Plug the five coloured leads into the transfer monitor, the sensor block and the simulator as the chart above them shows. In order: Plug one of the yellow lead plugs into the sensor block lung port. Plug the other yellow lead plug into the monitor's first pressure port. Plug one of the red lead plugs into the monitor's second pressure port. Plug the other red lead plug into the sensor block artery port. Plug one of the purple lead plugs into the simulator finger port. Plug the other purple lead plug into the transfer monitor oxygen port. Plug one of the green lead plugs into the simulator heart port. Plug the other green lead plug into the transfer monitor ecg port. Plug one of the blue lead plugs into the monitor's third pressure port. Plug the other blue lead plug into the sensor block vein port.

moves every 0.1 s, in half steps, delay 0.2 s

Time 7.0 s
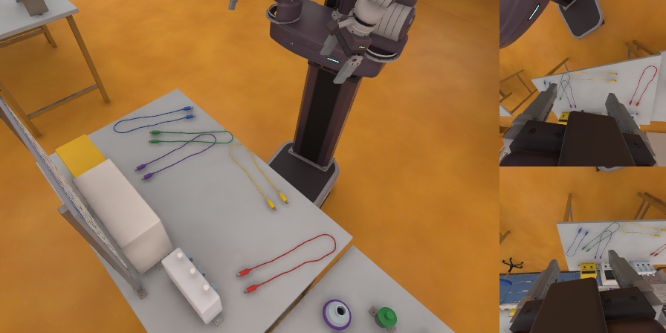C554 R476645539473592470580504440094e538546535 L559635437475596513525519405094e607545477

hold
R500504500 L500504500
R500518500e500518500 L500518500e500518500
R500534500e502536500 L500534500e500536500
R502546500e500544500 L502548500e500546500
R502550500e494544502 L502550500e498544498
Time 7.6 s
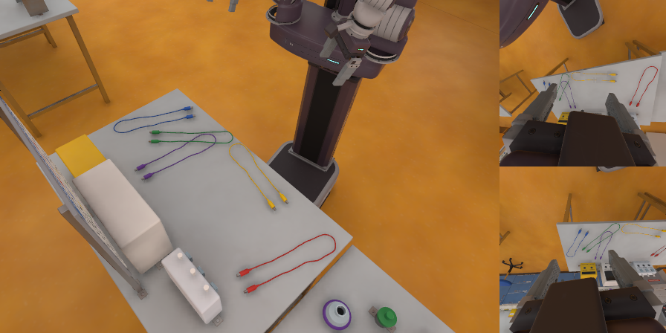C554 R476649539473592470580504440094e538550535 L559640437475596513525519405094e607549477

R500548500e496544502 L500548500e498544498
R500544500e500544500 L500544500e500544500
R500538500e504544498 L500538500e502544502
R502526500e510540495 L502526500e504540506
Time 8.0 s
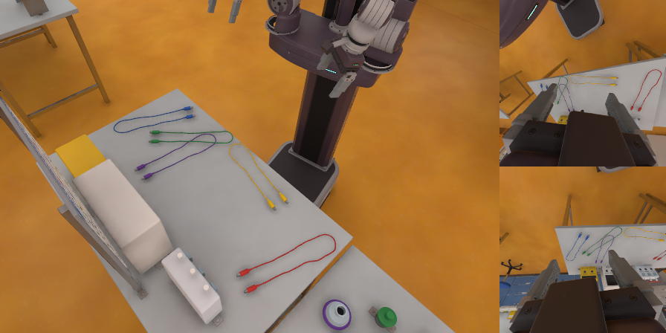C554 R476661539473592470580504440094e537560535 L559651437475596513525519405094e607559476

R502510500e508522497 L502510498e504522504
hold
L500500500
hold
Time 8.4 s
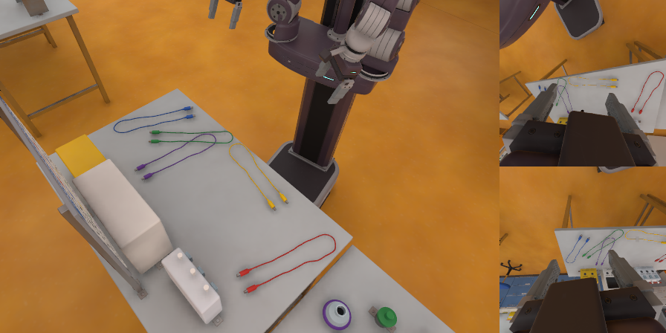C554 R476663539473592470580504440094e539565534 L559653436475596513525519405094e607564477

hold
R500500500
R498502500502496500500
R494510500508486499500
R488520499514474499500
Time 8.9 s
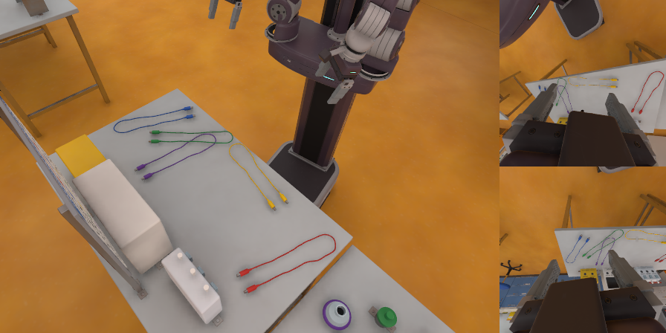C554 R476663539473592470580504440094e538565535 L559654437475596513525519405094e607564477

R480530499520460499500
R468538496526446500500
R457546487532434502500
R446556473534418506500
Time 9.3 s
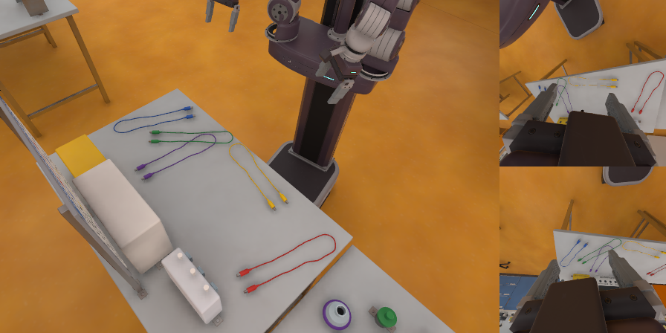C554 R473668539480595476592509461094e528565538 L559654437475596513525519405094e607564477

R433562452535406510500
R427572425535394514500
R427580391531380520500
R439590356525370524500
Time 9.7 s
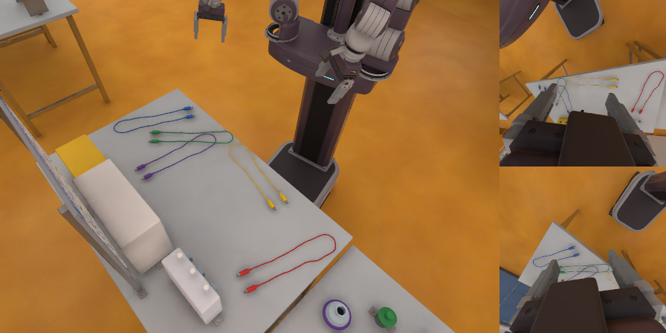C554 R460681532487599492595515526094e506570535 L559654437475596512525519405094e607564477

R463598319519364523500
R501606292511360523500
R550612277501358522500
R591606265491358523500
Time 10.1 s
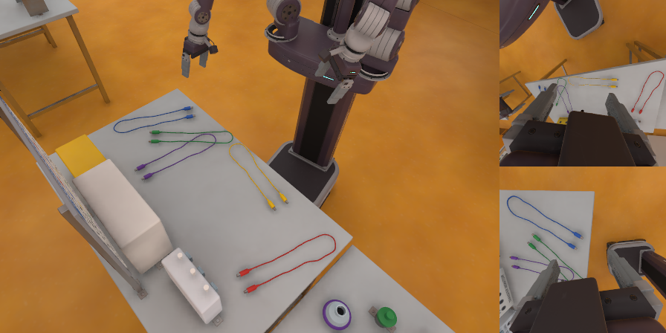C554 R448701499479597493529513595094e489586513 L559654437475596512525519405094e607564477

R612576245478356529500
R633538232464356534500
R666514246454362529500
R696504290454374523500
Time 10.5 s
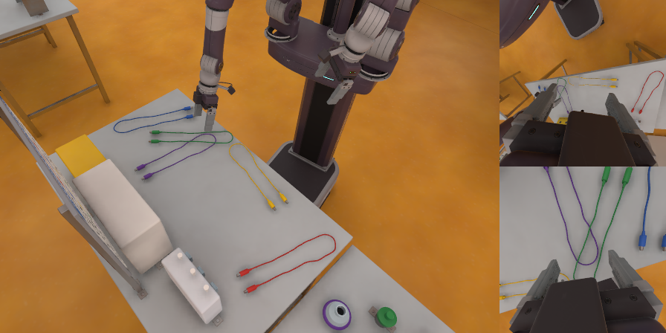C554 R466721447483592464430514570094e493605483 L559654436475596512525519405094e607564477

R708500343457388517500
R699498392461404512500
R675498433470422506500
R641498461476438502500
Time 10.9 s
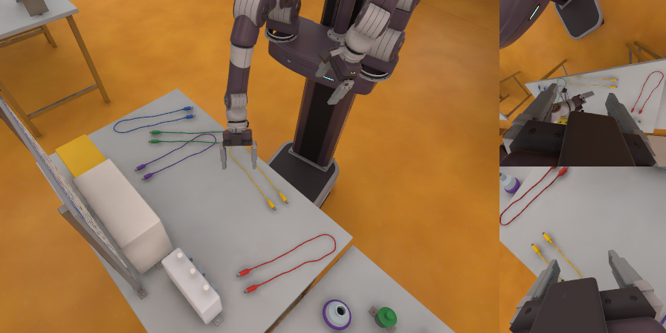C554 R506723405515576436401508486094e509618468 L559654436475596513525519405094e607564477

R595498482482458501500
R549498493490478499500
R516498499
hold
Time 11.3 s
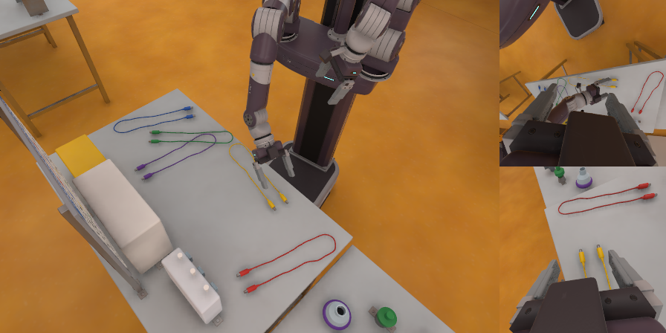C554 R533724397539567437414500448094e517623464 L559654436475596513525519405094e607564477

hold
R500496502
hold
R500504500498500500460
R498522496498500500460
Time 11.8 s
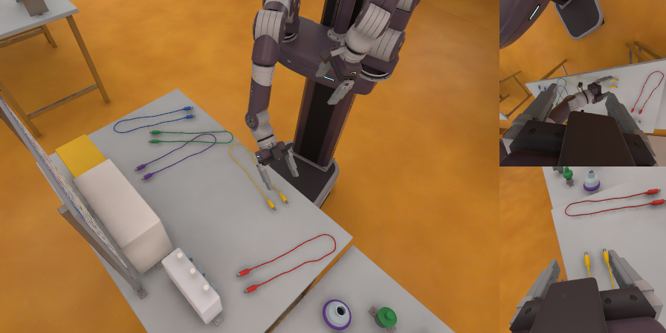C554 R534723397540566437415500447094e517623464 L559654436475596513525519405094e607564477

R499542492500500500460
R503556488500500500470
R505556486
R507542488
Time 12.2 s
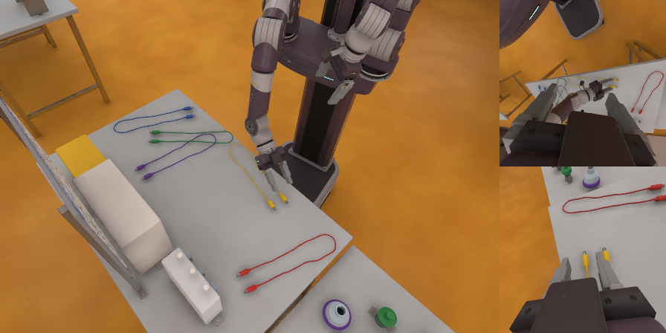C554 R534733395540566437415500447028e517632462 L559654436475596513525519405094e607564477

R504528492
R502514496
R502506498
R502504500
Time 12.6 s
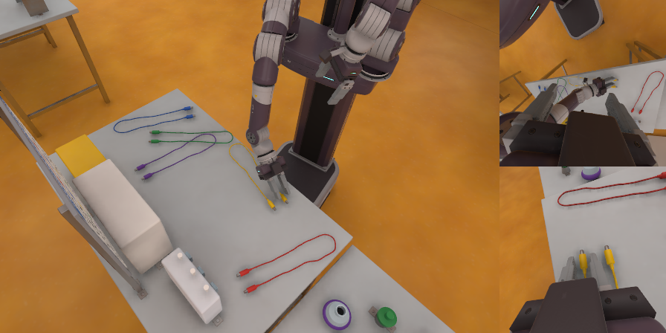C554 R535739393540566436415500447028e517639461 L559654436475596513525519405094e607564477

hold
hold
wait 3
R500496502
hold
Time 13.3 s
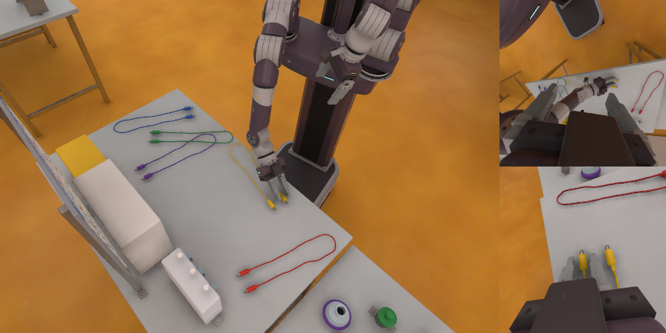C554 R535739392540566436415500447028e518640461 L559654436475596513525519405094e607564477

hold
hold
R502498502500498500472
R502500502
hold
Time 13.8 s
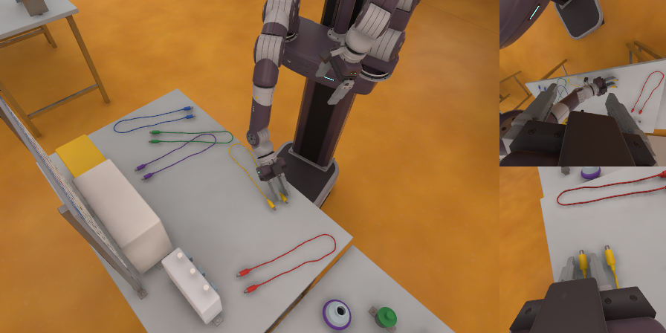C554 R535739392540566436416500446017e518640461 L559654436475596513525519405094e607564477

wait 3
R500482502
R500462502500502500500
R498440500500510500500
R492426498500522500500
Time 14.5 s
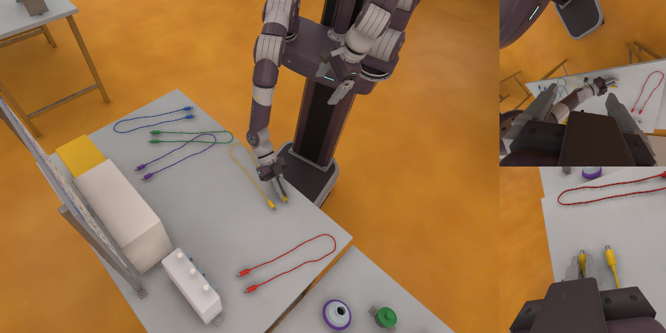C554 R535737392540566436416500446013e518637461 L559654436475596513525519405094e607564477

R485420491500532500500
R475424488502536500500
R471442488502528502500
R471460488500516502500
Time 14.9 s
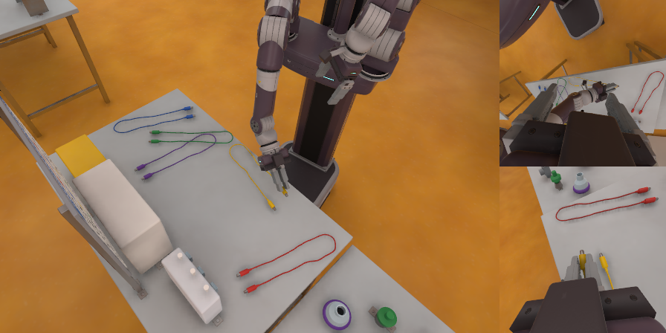C554 R532722391528566430407500462013e521621464 L559654436475596513525519405094e607564477

R480478493500508500500
hold
hold
hold
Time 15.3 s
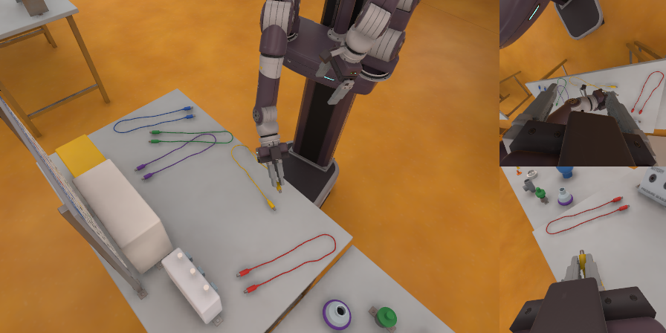C554 R528715389520567428404500473013e521617465 L559654436475596513525519405094e607564477

hold
B504502498
B513507494
B525512488
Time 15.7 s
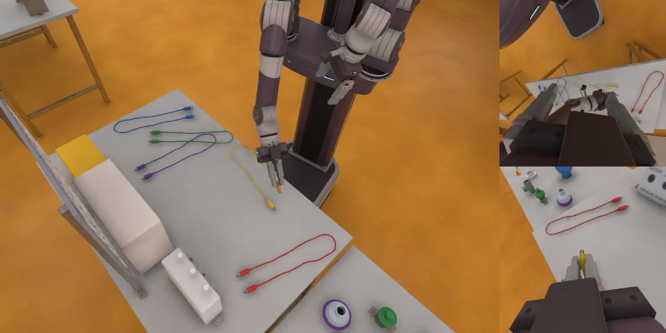C554 R528715389520566428404500473013e521617465 L559654436475596513525519405094e607564476

B535517483
B544521479
B551524476
B556526473
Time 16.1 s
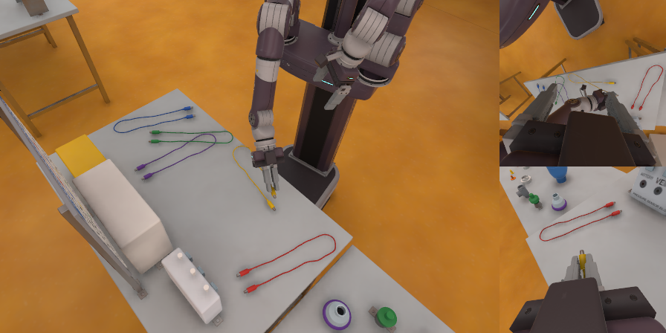C554 R520715379517566427403500477013e516617452 L554654425476596513521519404094e602564460

B559528472
B560528472
B557526473
B552524475
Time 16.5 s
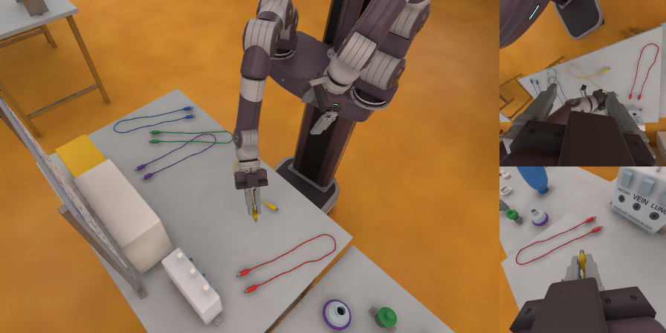C554 R504715357512566426401500485013e505617431 L541654400477596516513519403094e592564431

B546522478
B537518482
B527513487
B515508492
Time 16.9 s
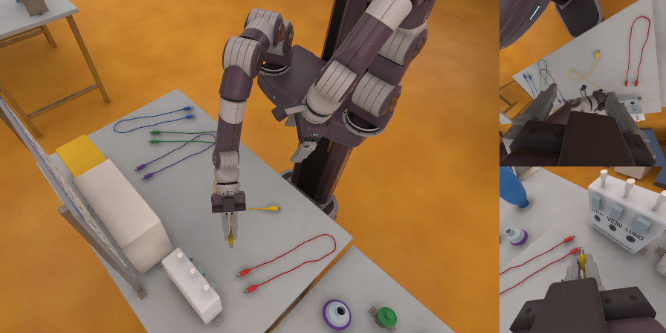C554 R488715340506567426400500492013e496617415 L528654380478596517506519402094e583564410

hold
hold
hold
hold
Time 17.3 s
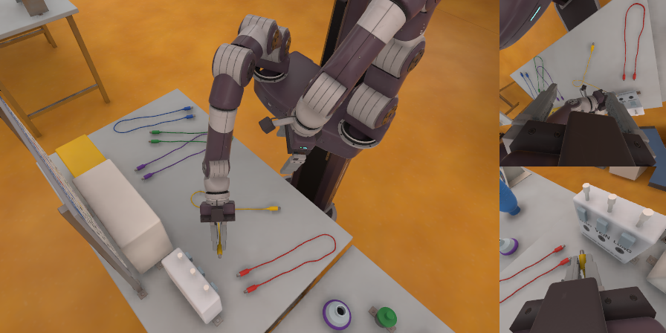C554 R484715335505566425400500494013e494617412 L524654375478596518504519402094e581564406

hold
hold
hold
hold
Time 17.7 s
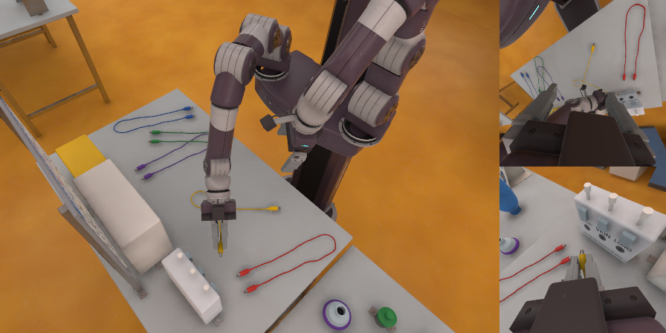C554 R484715336505567426400500494013e494617412 L524654375478596518504519402094e580564405

hold
hold
R486502499500504500500
R472502498500510500500
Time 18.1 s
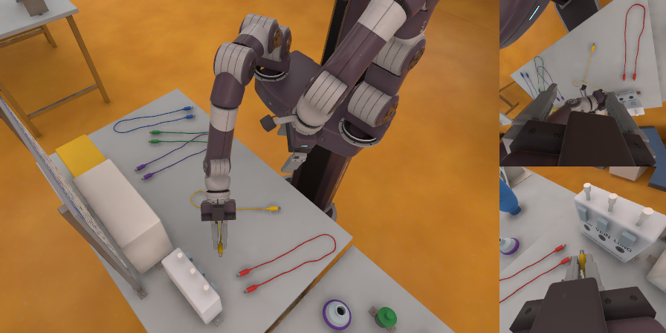C554 R484715336505566425400500494013e494617412 L525654375478596518504519402094e580564405

R470502498500526500500
R476500500500542502500
R480498501500552502500
R480500503500558502500
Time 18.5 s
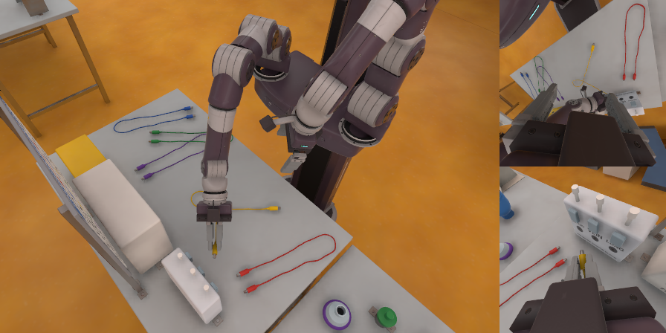C554 R478716335492566426401500511013e495618411 L524654375478596518504519402094e580564405

R478502505500562502500
R478502507500562502500
R481502509500556502500
R485502509502548502500
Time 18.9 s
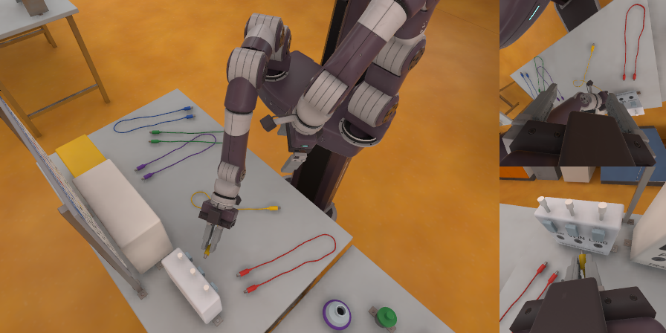C554 R474716335465566433412500547013e504620408 L525654375478596518504519402094e580564405

R490500507502536500500
R492500503500522500500
R492500501
R492502499500504500500
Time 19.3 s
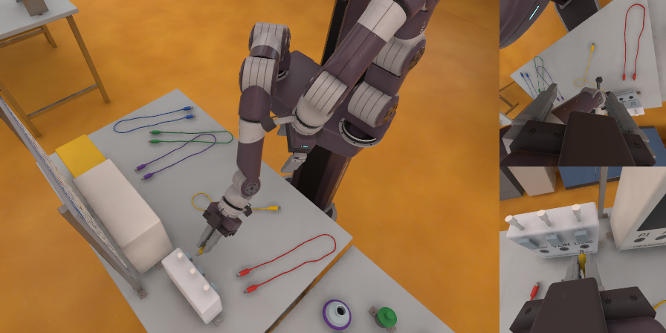C554 R471716335447566447430500571013e509622405 L525654375478596518504519402094e580564405

R494500498
hold
hold
hold
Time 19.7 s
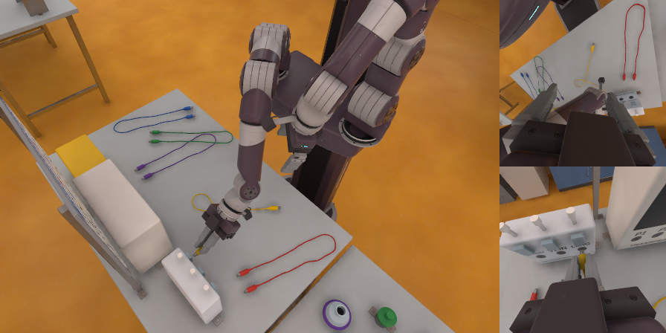C554 R470717334445566449432500573013e508623404 L525654375478596518504519402094e580564405

R500514502498500502500
R498528500
R496536496498500502500
R494534494498500502500
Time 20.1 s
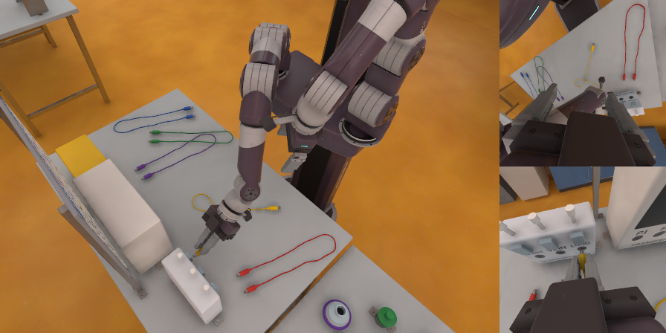C554 R470720334444565449432500574013e508626404 L525654375478596518504519402094e580564405

R491524491498500502500
R491512491
R490504493
R490498495
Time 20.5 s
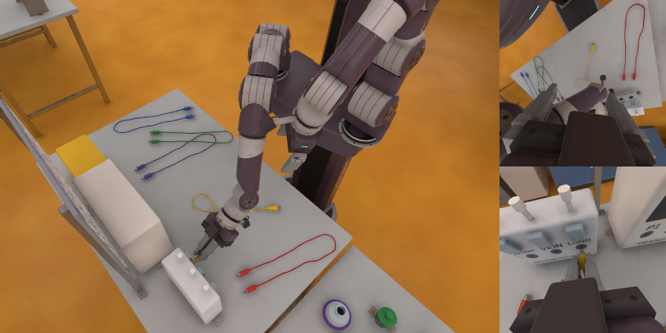C554 R468726332444564448432500574013e508633402 L525654375478596518504519402094e580564405

R490496493
R490498493
R491498491
R489498491
